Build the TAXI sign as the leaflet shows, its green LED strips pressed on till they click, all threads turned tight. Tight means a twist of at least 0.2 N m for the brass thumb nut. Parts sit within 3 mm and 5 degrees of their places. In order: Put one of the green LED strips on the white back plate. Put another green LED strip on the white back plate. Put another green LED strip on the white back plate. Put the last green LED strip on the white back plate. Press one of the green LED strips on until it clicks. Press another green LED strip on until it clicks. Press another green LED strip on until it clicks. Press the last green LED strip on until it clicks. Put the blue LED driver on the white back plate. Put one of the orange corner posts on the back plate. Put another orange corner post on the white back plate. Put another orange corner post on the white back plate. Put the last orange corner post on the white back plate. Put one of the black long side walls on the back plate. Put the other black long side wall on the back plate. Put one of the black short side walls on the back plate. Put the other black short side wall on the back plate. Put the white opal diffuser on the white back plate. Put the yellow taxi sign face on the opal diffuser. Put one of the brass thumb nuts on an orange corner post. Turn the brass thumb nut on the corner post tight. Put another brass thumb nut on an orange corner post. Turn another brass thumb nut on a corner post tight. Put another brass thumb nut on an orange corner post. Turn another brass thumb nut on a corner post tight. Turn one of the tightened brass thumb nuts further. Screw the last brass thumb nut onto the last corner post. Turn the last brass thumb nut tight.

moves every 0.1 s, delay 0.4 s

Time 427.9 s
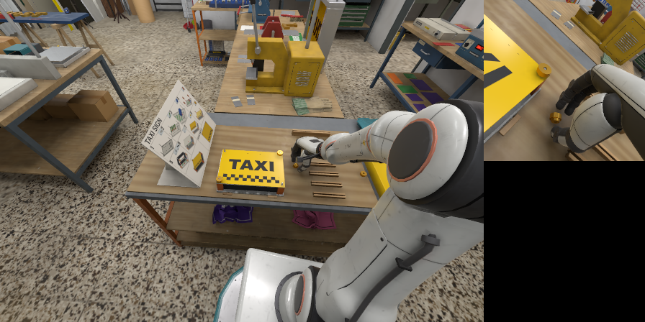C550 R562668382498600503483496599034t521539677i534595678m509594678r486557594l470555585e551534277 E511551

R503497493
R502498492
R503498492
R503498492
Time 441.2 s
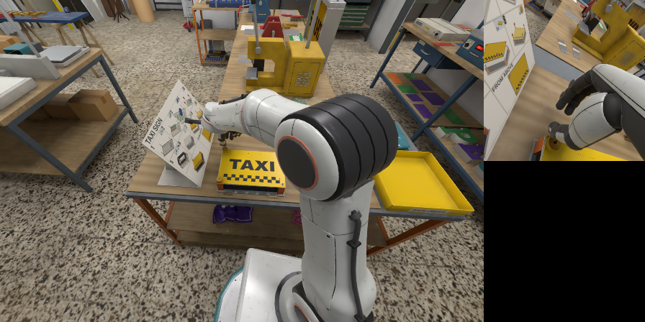C551 R482652403499600507525494597027t527546676i534594678m509594678r486557593l470555585e524539286 E511551

R489500491t503489502
R487500495t506491502
R487500501t509496502
R488499506t510501501
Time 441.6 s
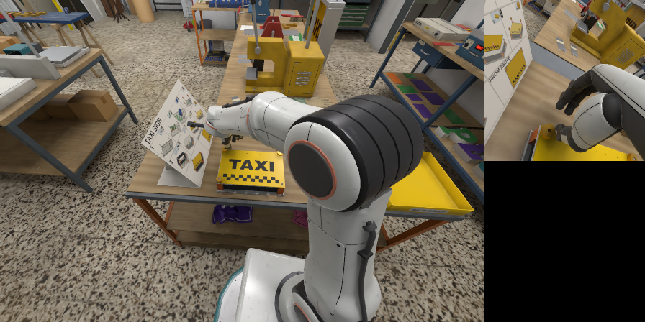C550 R484652398499600507525494597029t515545675i534594678m509594678r486557593l470555585e526537283 E511551

R492499510t509506500
R497499512t506510499
R504499512t503512499
R508498510t499512498
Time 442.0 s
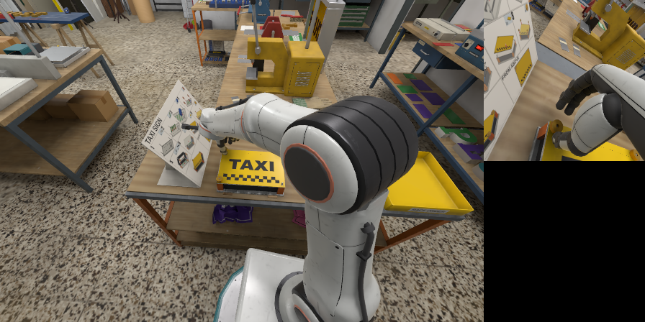C550 R479652396499600507525494597043t515530677i534594678m509594678r486557593l470555585e524537283 E511551

R512498506t496511498
R515499502t493508498
R516499497t490505499
R513499492t489500500
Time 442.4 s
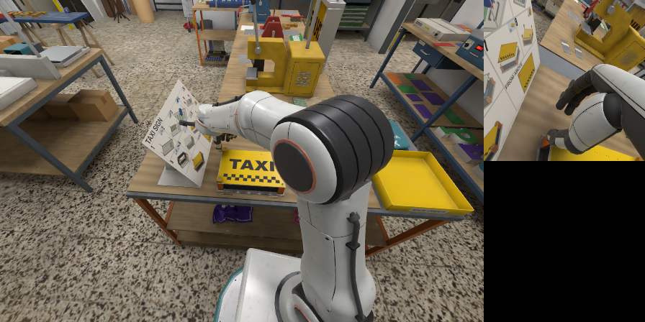C550 R477652401499600506525494597041t527532678i534594678m509594678r486557593l470555585e523539286 E511551

R508499488t493496501
R504500486t495493501
R499499485t497490502
R494500487t500489502
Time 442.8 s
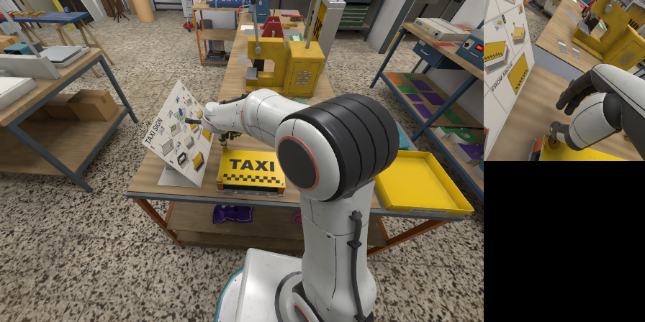C551 R482652403499600507525494597027t525546675i534594678m509594678r486557593l470555585e524539286 E511551

R489500491t503489502
R487500494t506489502
R490500497t509493502
Rt511499501
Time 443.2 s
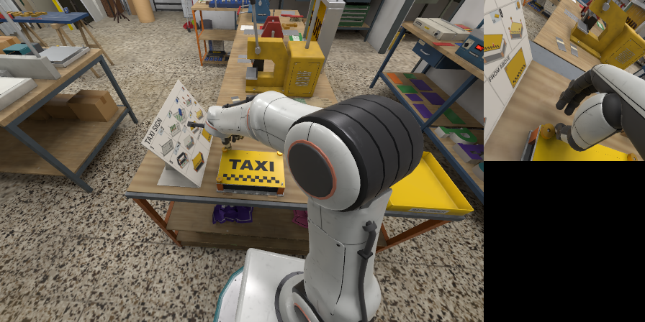C550 R484652398499600507525494597027t516546675i534594678m509594678r486557593l470555585e526537283 E511551

Rt508503500
Rt505506500
R500499500t503507499
R496499504t502508499
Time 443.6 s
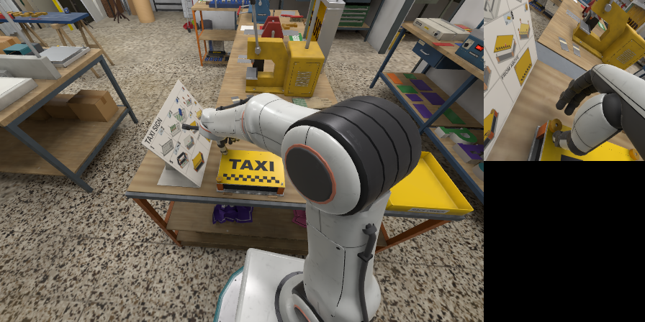C550 R480652396499600507524494597041t517532677i534594678m509594678r486557593l470555585e525537282 E511551

R492499508t502510499
R493499511t501511498
R498499513t500513498
R505499512t498512498
